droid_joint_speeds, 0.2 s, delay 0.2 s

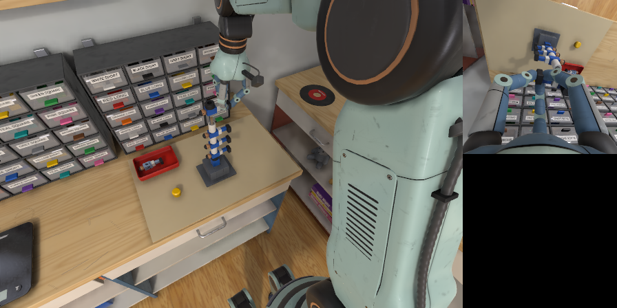R joints 8 10 89 7 70 -82, 473 -40 309, 3 8 -100, 30 95 9, 10, tips 0 -13 146, 11 6 145, -12 7 145. Torso joints 232. Base. Head -28 52. Camera 41 175 693, 55 -29 -78, -47 -88 0

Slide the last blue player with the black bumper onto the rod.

[0.00, 0.06, 0.09, 0.01, -0.13, -0.02, 1.00, 0.000, 0.000, 0.000, 0.000, 0.000, 0.000, 0.000, 0.000, 0.000, 0.000, 0.000, 0.000, 0.00, 0.00, 0.00]
